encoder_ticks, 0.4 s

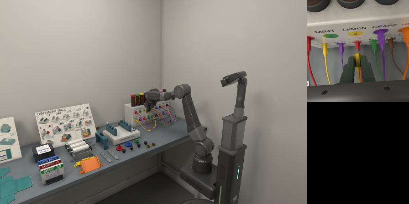R joints -9 34 62 -5 57 9, 722 20 154, 46 0 -89, 1 -100 1, 12. Torso joints 319. Base. Camera -703 1030 732, 77 -58 -27, -60 -80 -1
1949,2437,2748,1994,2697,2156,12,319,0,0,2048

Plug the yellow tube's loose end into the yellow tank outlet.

1949,2436,2750,1994,2697,2156,0,319,0,0,2048
